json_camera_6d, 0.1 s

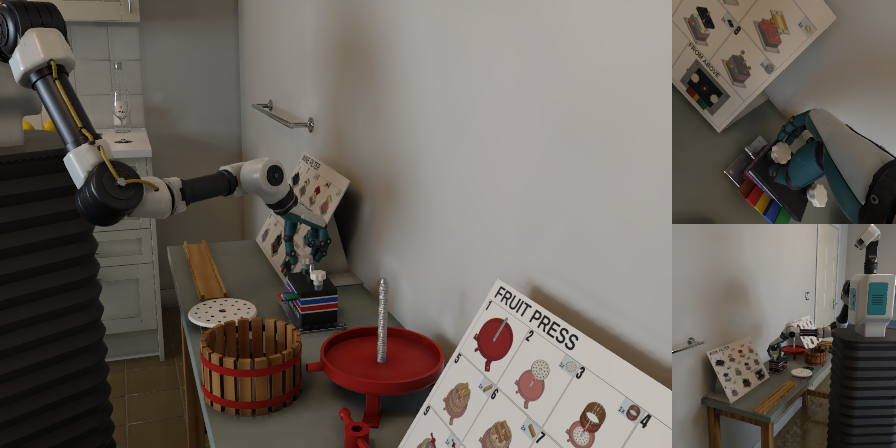R -69 73 1473, 0 96 26, 83 -14 54, 40, tips 15 19 124, 24 74 126, 6 74 125, -10 40 66, -21 39 59. Base. Camera 596, 1 -96 -27
{"arm": {"position": [-0.069, 0.073, 1.473], "rotation": [-0.554, -0.222, 0.803, 0.833, -0.142, 0.535], "gripper": 0.040, "thumb": [0.015, 0.019, 0.124], "index": [0.024, 0.074, 0.126], "middle": [0.006, 0.074, 0.125], "ring": [-0.010, 0.040, 0.066], "little": [-0.021, 0.039, 0.059]}, "base": [0.000, 0.000, 0.000]}

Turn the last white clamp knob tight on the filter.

{"arm": {"position": [-0.068, 0.073, 1.473], "rotation": [-0.829, -0.164, 0.535, 0.559, -0.221, 0.799], "gripper": 0.040, "thumb": [0.015, 0.020, 0.124], "index": [0.024, 0.074, 0.126], "middle": [0.006, 0.074, 0.125], "ring": [-0.010, 0.040, 0.066], "little": [-0.021, 0.039, 0.059]}, "base": [0.000, 0.000, 0.000]}
